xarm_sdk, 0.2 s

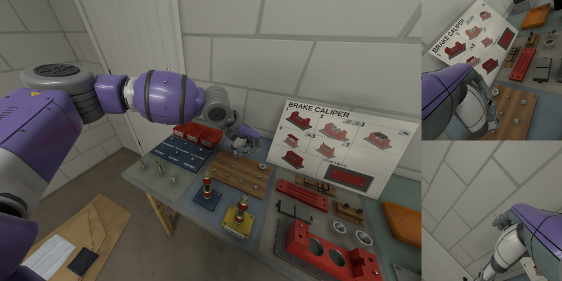R 459 -226 468, 37 92 -9, 91 -35 21, 96, tips 15 -12 123, 21 106 124, 4 106 125, -13 107 122. L 504 32 183, 0 -1 -100, -66 75 0, 4, tips 18 -33 106, 19 -59 108, 7 -45 63, -10 -42 56. Base. Camera 141 28 523, 74 26 -63, 33 -94 0
right.set_servo_cartesian([458.7, -225.8, 468.0, 113.0, -76.6, 135.7])
right.set_gripper_position(850)
right.move_thumb(15.0, -12.0, 123.1)
right.move_index(21.1, 105.6, 124.2)
right.move_middle(4.0, 106.3, 125.3)
right.move_ring(-12.5, 106.7, 121.6)
left.set_servo_cartesian([503.8, 31.9, 182.6, -179.8, -0.2, -138.9])
left.set_gripper_position(34)
left.move_thumb(17.9, -33.1, 106.2)
left.move_index(18.8, -59.0, 108.1)
left.move_middle(6.6, -44.8, 63.3)
left.move_ring(-10.0, -42.3, 56.3)
base.move(0.0, 0.0, 0.0)

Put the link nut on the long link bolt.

right.set_servo_cartesian([458.8, -225.8, 468.1, 113.2, -76.6, 135.5])
left.set_servo_cartesian([476.6, 73.3, 182.6, -179.8, -0.2, -129.4])
left.set_gripper_position(0)
left.move_thumb(17.7, -35.2, 104.7)
left.move_index(19.5, -54.2, 105.8)
left.move_middle(6.7, -44.8, 63.2)
left.move_ring(-9.9, -42.3, 56.3)
base.move(0.0, 0.1, 0.0)
